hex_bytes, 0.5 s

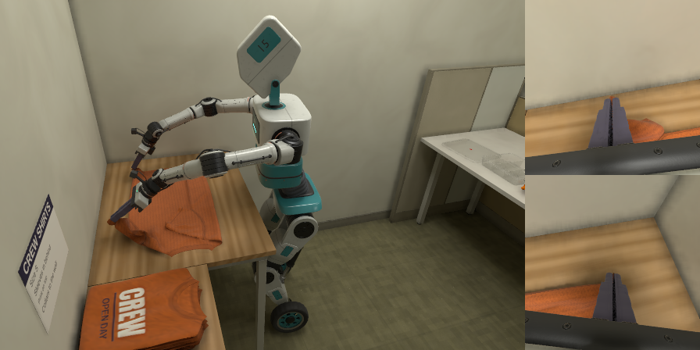R -648 935 1602, -54 84 5, 9 0 100, 2. L -573 895 1120, -76 62 -19, -24 0 97, 3. Base. Camera 1771, 1 52 85, 100 -2 0

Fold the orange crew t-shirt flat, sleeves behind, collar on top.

7F97D889B7EE837822FFF7B97F6973800800800FFF800800800
